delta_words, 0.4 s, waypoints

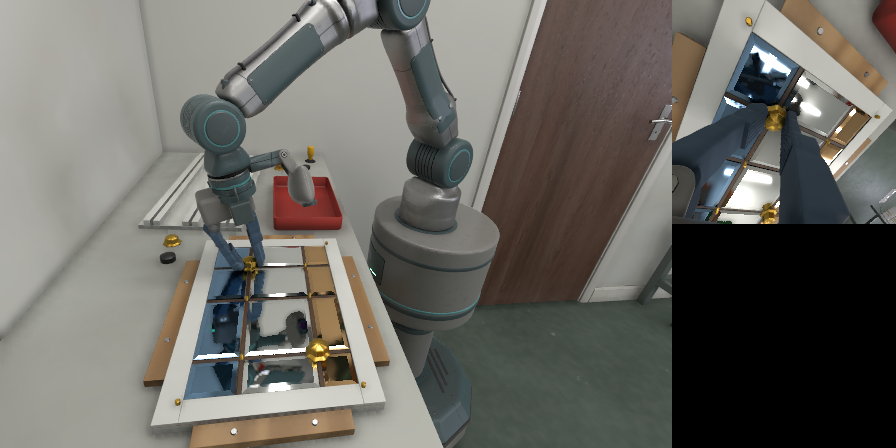R -119 369 530, 20 98 9, 89 -21 39, 22. Base. Camera 405, 4 48 88, 100 -8 0

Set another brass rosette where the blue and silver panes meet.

R near 9 cw 53 close 9 B500500500
